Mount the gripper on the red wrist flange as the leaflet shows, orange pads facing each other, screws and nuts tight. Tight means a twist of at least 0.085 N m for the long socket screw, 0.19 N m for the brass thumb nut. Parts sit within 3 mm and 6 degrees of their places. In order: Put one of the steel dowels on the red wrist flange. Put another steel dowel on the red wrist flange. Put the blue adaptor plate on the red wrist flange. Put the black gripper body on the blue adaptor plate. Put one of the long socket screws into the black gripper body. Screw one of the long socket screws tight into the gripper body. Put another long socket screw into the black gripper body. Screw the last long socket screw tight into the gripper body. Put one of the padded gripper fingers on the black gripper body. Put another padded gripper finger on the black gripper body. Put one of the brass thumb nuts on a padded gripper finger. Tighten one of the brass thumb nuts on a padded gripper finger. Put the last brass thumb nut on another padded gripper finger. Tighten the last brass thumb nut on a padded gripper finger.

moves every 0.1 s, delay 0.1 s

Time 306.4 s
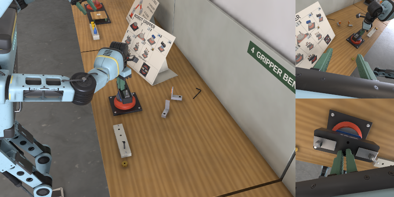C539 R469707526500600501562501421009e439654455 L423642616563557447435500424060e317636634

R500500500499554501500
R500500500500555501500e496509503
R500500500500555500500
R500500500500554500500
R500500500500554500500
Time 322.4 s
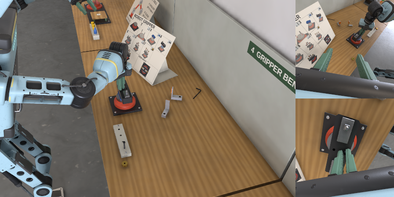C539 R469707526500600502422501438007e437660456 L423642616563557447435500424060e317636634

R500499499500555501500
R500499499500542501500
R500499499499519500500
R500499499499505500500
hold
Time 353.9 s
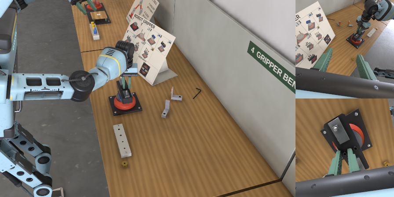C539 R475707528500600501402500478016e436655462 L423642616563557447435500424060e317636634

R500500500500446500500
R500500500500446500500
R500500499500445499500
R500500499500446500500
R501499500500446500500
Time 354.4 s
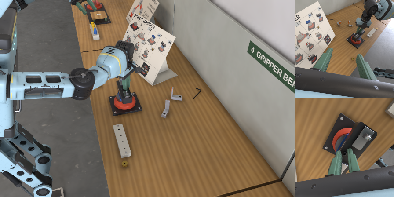C539 R475707528500600500468500405016e437652461 L423642616563557447435500424060e317636634

R500499501501445500500e500499500
R500500500500446500500
R500501500500446500500
R500500500500445500500
R500500499500446500500
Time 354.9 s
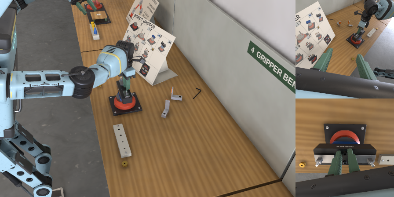C539 R475707528500600500558500418016e437651462 L423642616563557447435500424060e317636634

R500499500501445500500
R500500500501445500500
R500500500500446500500
R500500500500446500500
R500499501500445500500
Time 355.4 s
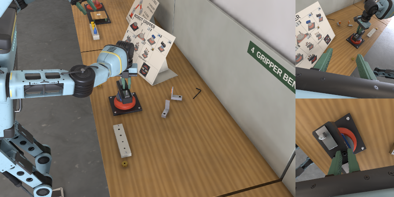C539 R475707528500600501600500509016e438649461 L423642616563557447435500424060e317636634

R500500500500445500500
R500500500500446500500
R500500500500446500500
R500500500500446500500
R500500500500445500500
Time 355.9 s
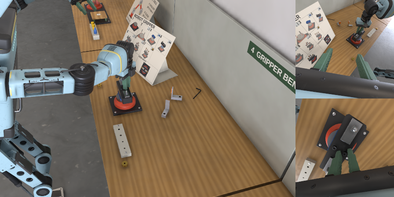C539 R475707528500600501542499591016e439647461 L423642616563557447435500424060e317636634

R500500500500446500500
R500499500500446500500
R500499500500446500500
R500500500500446500500
R500501500500458500500
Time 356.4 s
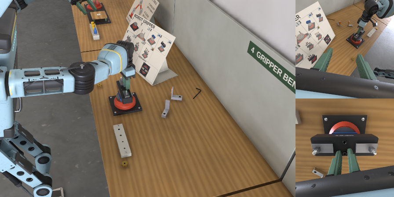C539 R475707528500600501443499582016e439645460 L423642616563557447435500424060e317636634

R500500500500480500500
hold
hold
R500500500500501500484
hold
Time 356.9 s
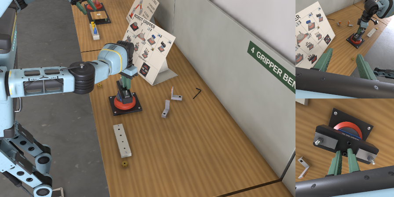C539 R475707528500600501423500564011e439645460 L423642616563557447435500424060e317636634

hold
hold
R500500500500512500500
R500500500500534500500
R500500500500550500500e500506500
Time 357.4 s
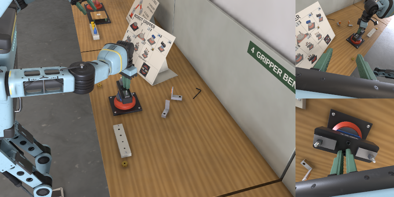C539 R475707528500600501433499574008e439645460 L423642616563557447435500424060e317636634

R500500500500554500500
R500500500500554500500
R500500500500555500500
R500500500500554500500
R500500500500554500500
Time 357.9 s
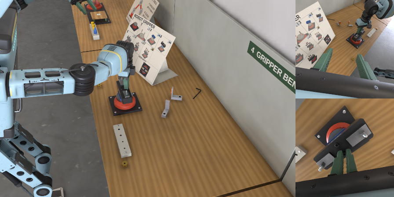C539 R475707528500600501530499596008e439647460 L423642616563557447435500424060e317636634

R500500500500554500500
R500500500500555500500
R500500499500554500500
R500500499500554500500
R500500500500554500500
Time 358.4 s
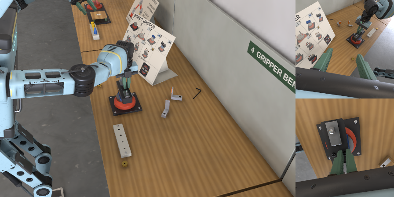C539 R475707528500600501597500524008e439648461 L423642616563557447435500424060e317636634

R500500500500555500500
R500500500500555500500
R500500500500554500500
R500500500500555500500e498507501
R500500500500554500500
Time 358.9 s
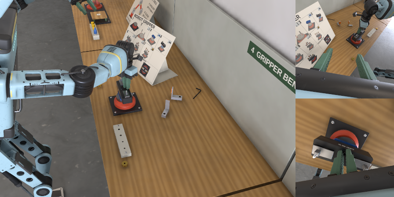C539 R475707528500600501569500428008e438650461 L423642616563557447435500424060e317636634

R500500500500554500500
R500500500500554500500
R500500500500554500500
R500500500500554500500
R500500500500555500500
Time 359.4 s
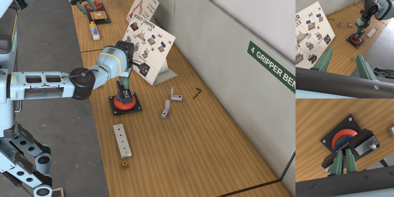C539 R475707528500600501463501407008e437653461 L423642616563557447435500424060e317636634

R500500500500555500500
R500500500500554500500
R500500500500554500500
R500500500500555501500
R500500500500555501500
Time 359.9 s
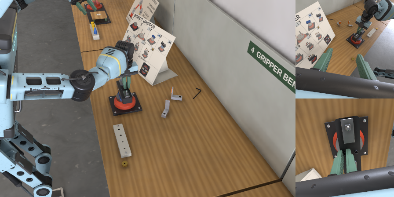C539 R475707528500600501403500475008e436655462 L423642616563557447435500424060e317636634

R500500500500542500500
R500500500500519500500
hold
hold
R500499500500500500510
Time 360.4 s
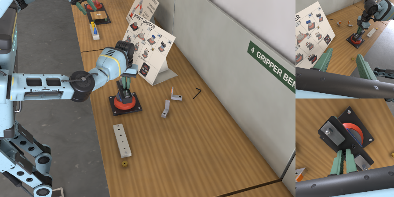C539 R475707528500600501403500523008e436656462 L423642616563557447435500424060e317636634

R500499500500500500508
hold
hold
R500501500500496500500
R500501500500477500500
